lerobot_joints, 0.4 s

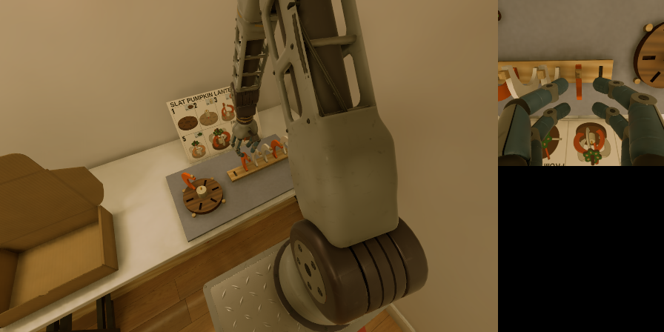R joints 9 42 114 1 25 -102, 683 -82 172, 0 0 -100, -4 100 0, 30, tips 19 -23 146, 18 23 146, -18 22 146, -18 -23 146. Torso joints 559. Base. Head -27 51. Camera 182 155 746, 56 -29 -78, -45 -89 0
{"j1.pos": 9.5, "j2.pos": 41.9, "j3.pos": 113.6, "j4.pos": 0.5, "j5.pos": 24.6, "j6.pos": -102.5, "grip.pos": 24, "thumb_x.pos": 18.7, "thumb_y.pos": -22.8, "thumb_z.pos": 146.4, "index_x.pos": 18.4, "index_y.pos": 22.9, "index_z.pos": 146.2, "middle_x.pos": -18.4, "middle_y.pos": 22.4, "middle_z.pos": 146.2, "ring_x.pos": -18.4, "ring_y.pos": -22.8, "ring_z.pos": 146.5, "t1.pos": 559.3, "forward.pos": 0.0, "left.pos": 0.0, "turn_left.pos": 0.0, "pan.pos": -27.0, "tilt.pos": 51.0}

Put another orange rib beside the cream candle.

{"j1.pos": 9.9, "j2.pos": 43.0, "j3.pos": 113.5, "j4.pos": 0.8, "j5.pos": 23.5, "j6.pos": -102.6, "grip.pos": 24, "thumb_x.pos": 18.8, "thumb_y.pos": -22.4, "thumb_z.pos": 146.0, "index_x.pos": 18.4, "index_y.pos": 23.0, "index_z.pos": 146.1, "middle_x.pos": -18.4, "middle_y.pos": 22.6, "middle_z.pos": 146.2, "ring_x.pos": -18.4, "ring_y.pos": -22.9, "ring_z.pos": 146.4, "t1.pos": 559.2, "forward.pos": 0.0, "left.pos": 0.0, "turn_left.pos": 0.0, "pan.pos": -26.9, "tilt.pos": 51.0}
